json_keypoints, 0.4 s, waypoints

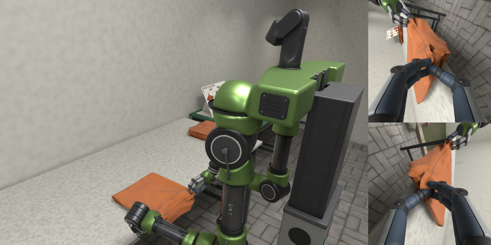R 454 -140 836, 29 85 -44, 15 41 90, 0, tips 0 -4 141, 12 4 144, -12 6 144. L 448 135 836, 33 -84 -44, -16 41 -90, 0, tips 0 4 141, 12 -5 143, -12 -6 144. Base. Camera -210 822 1670, 56 -74 -36, -79 -61 3
{"right": {"points": [418.7, -241.8, 888.4, 452.1, -144.0, 826.7, 455.1, -135.7, 844.7], "thumb": [0.0, -3.6, 140.9], "index": [11.5, 4.1, 143.9], "middle": [-11.5, 5.9, 144.0]}, "left": {"points": [409.2, 235.1, 888.8, 446.8, 138.7, 827.2, 450.0, 130.5, 845.1], "thumb": [0.0, 4.0, 140.5], "index": [11.5, -4.5, 143.4], "middle": [-11.5, -5.7, 143.6]}, "base": [0.0, 0.0, 0.000]}

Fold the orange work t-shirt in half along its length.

{"right": {"points": [420.1, -239.4, 893.3, 453.4, -142.1, 830.7, 456.4, -133.6, 848.6], "thumb": [0.0, 4.9, 136.4], "index": [11.5, -2.9, 139.9], "middle": [-11.5, -2.1, 140.0]}, "left": {"points": [410.1, 233.4, 894.0, 447.4, 137.5, 831.4, 450.7, 129.2, 849.3], "thumb": [0.0, -4.0, 136.5], "index": [11.5, 2.5, 140.4], "middle": [-11.5, 1.8, 140.6]}, "base": [0.1, 0.0, 0.000]}
